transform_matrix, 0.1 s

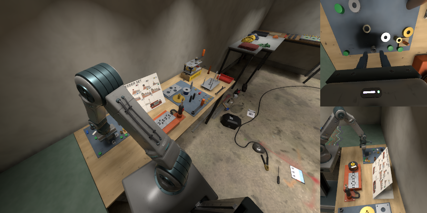R 455 211 65, 0 0 -100, 19 -98 0, 35. Base. Camera -10 107 765, 57 -36 -73, -54 -84 0
matrix: 0.982 0.188 -0.001 0.455 0.188 -0.982 0.000 0.211 -0.001 0.000 -1.000 0.065; gripper: 0.035
base: 0.000 0.000 0.000

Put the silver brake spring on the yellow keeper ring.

matrix: 0.982 0.188 -0.001 0.455 0.188 -0.982 -0.001 0.211 -0.002 0.001 -1.000 0.039
